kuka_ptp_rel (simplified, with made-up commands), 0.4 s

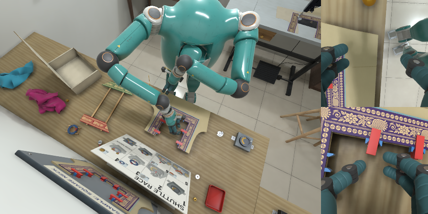R joints 90 55 -93 106 74 -38 87, 503 -59 39, 28 42 -86, 95 -22 20, 24, tips 0 -21 146, 12 20 147, -12 20 147. L joints 81 14 -58 112 76 -96 83, 269 -126 122, -9 -24 -97, -92 40 -2, 75, tips 0 47 146, 12 -45 147, -12 -45 147. Torso joints 470. Base. Camera 742 -144 858, -41 -3 -91, -7 100 0

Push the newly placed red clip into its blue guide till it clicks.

R: PTP_REL {A1 3.44, A2 -6.32, A3 0.28, A4 -9.57, A5 13.22, A6 -12.27, A7 1.57}
R: GRIP(17.5)
R: SET_thumb({thumb_x 0.0, thumb_y 3.5, thumb_z 0.0})
R: SET_index({index_x 0.0, index_y -4.5, index_z 0.0})
R: SET_middle({middle_x 0.0, middle_y -4.2, middle_z -0.1})
L: GRIP(75.2)
